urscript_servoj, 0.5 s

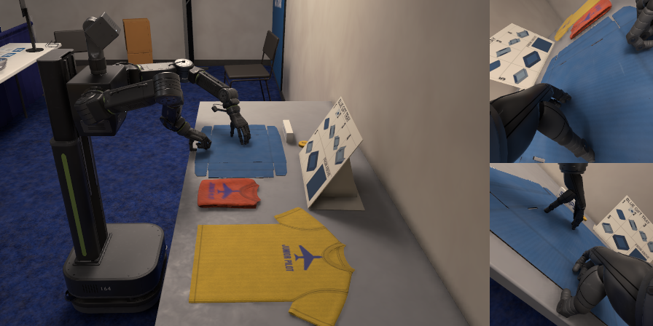R joints 111 14 -131 126 -139 71 -50, 448 -28 1, 13 0 -99, 99 0 13, 21, tips 14 16 91, 14 62 91, 5 37 62, -8 34 56, -18 33 50. L joints 90 31 -103 78 105 -40 -21, 606 69 13, 1 -1 -100, -50 86 -2, 81, tips 13 11 103, 18 -89 104, 3 -93 104, -11 -90 102, -24 -88 86. Torso joints 602. Base. Camera 590 -1694 808, 3 89 -46, 100 -3 1
servoj([1.9440, 0.2359, -2.2925, 2.1989, -2.4196, 1.2392, -0.8763]) # right
rq_move(189) # right
set_thumb([0.014, 0.016, 0.091]) # right
set_index([0.014, 0.062, 0.091]) # right
set_middle([0.005, 0.037, 0.062]) # right
set_ring([-0.008, 0.034, 0.056]) # right
set_little([-0.018, 0.033, 0.050]) # right
servoj([1.5624, 0.5450, -1.7999, 1.3530, 1.8330, -0.7033, -0.3614]) # left
rq_move(0) # left
set_thumb([0.013, 0.011, 0.103]) # left
set_index([0.018, -0.089, 0.104]) # left
set_middle([0.003, -0.093, 0.104]) # left
set_ring([-0.011, -0.090, 0.102]) # left
set_little([-0.024, -0.088, 0.086]) # left
set_torso([0.602])
set_base([0.000, 0.000, 0.0000])

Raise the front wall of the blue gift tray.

servoj([1.9510, 0.2365, -2.2900, 2.1898, -2.4144, 1.2425, -0.8804]) # right
rq_move(199) # right
set_thumb([0.013, 0.019, 0.090]) # right
set_middle([0.005, 0.037, 0.063]) # right
set_little([-0.018, 0.032, 0.050]) # right
servoj([1.5563, 0.5348, -1.8055, 1.3414, 1.8332, -0.7127, -0.3623]) # left
set_thumb([0.013, 0.010, 0.103]) # left
set_middle([0.004, -0.087, 0.106]) # left
set_base([0.000, 0.000, -0.0001])
